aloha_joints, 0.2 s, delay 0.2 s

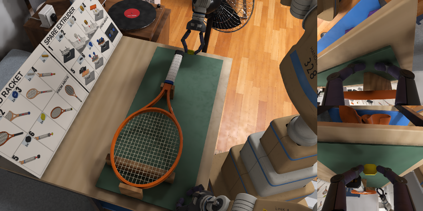R joints 78 85 -114 73 -38 41 -62, 310 -535 56, 29 50 -82, -87 50 0, 29, tips 0 -23 146, 0 23 146. L joints 76 21 -116 59 -22 13 -13, 538 128 9, 29 -50 -82, 87 50 0, 18, tips 0 17 130, 0 -17 131. Torso joints 550. Base. Camera 696 386 975, -14 -56 -82, -97 23 0
[1.326, 0.361, -2.016, 1.029, -0.386, 0.221, -0.223, 0.14, 0.000, 0.017, 0.130, 0.000, -0.017, 0.131, 1.359, 1.477, -1.991, 1.271, -0.664, 0.719, -1.077, 0.23, 0.000, -0.023, 0.146, 0.000, 0.023, 0.146, 0.550, 0.000, 0.000, 0.000]

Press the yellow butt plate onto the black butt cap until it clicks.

[1.314, 0.353, -2.019, 1.012, -0.381, 0.225, -0.227, 0.14, 0.000, 0.019, 0.133, 0.000, -0.016, 0.132, 1.325, 1.301, -1.999, 1.011, -0.655, 0.835, -1.081, 0.11, 0.000, -0.014, 0.143, 0.000, 0.010, 0.142, 0.550, 0.000, 0.000, -0.001]
